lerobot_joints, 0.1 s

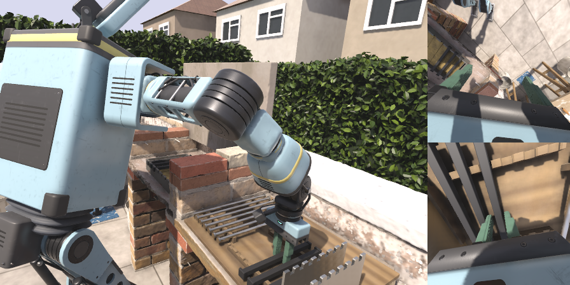R joints 96 123 -121 104 88 -48 14, 91 -649 38, 1 1 -100, 57 82 2, 26. L joints 129 67 -78 124 115 -110 63, 342 308 400, 0 0 -100, 0 100 0, 110. Torso joints 465. Base. Camera -538 -707 506, 89 39 -26, 41 -91 5
{"right_j1.pos": 96.4, "right_j2.pos": 122.6, "right_j3.pos": -120.7, "right_j4.pos": 103.5, "right_j5.pos": 88.2, "right_j6.pos": -48.1, "right_j7.pos": 14.1, "right_grip.pos": 23, "left_j1.pos": 129.0, "left_j2.pos": 67.3, "left_j3.pos": -78.0, "left_j4.pos": 124.4, "left_j5.pos": 115.0, "left_j6.pos": -110.0, "left_j7.pos": 62.5, "left_grip.pos": 100, "t1.pos": 465.2, "forward.pos": 0.0, "left.pos": 0.0, "turn_left.pos": 0.0}

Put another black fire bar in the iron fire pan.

{"right_j1.pos": 96.4, "right_j2.pos": 122.6, "right_j3.pos": -120.8, "right_j4.pos": 103.5, "right_j5.pos": 88.2, "right_j6.pos": -48.0, "right_j7.pos": 14.1, "right_grip.pos": 0, "left_j1.pos": 129.0, "left_j2.pos": 67.3, "left_j3.pos": -78.0, "left_j4.pos": 124.4, "left_j5.pos": 115.0, "left_j6.pos": -110.0, "left_j7.pos": 62.6, "left_grip.pos": 100, "t1.pos": 465.2, "forward.pos": 0.0, "left.pos": 0.0, "turn_left.pos": 0.0}
